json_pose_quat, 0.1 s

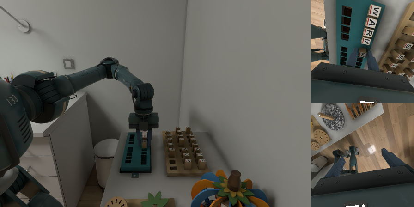R 373 -361 290, 0 0 -100, 0 -100 0, 110. L 392 312 30, 1 -2 -100, 97 26 0, 29. Base. Camera 564 -266 432, -20 91 -36, 97 22 1
{"right": {"position": [0.373, -0.361, 0.290], "rotation": [0.000, -1.000, 0.000, 0.000], "gripper": 0.110}, "left": {"position": [0.392, 0.312, 0.030], "rotation": [0.008, 0.609, 0.793, -0.004], "gripper": 0.029}, "base": [0.000, 0.000, 0.000]}

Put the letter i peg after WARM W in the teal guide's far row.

{"left": {"position": [0.392, 0.312, 0.034], "gripper": 0.032}}
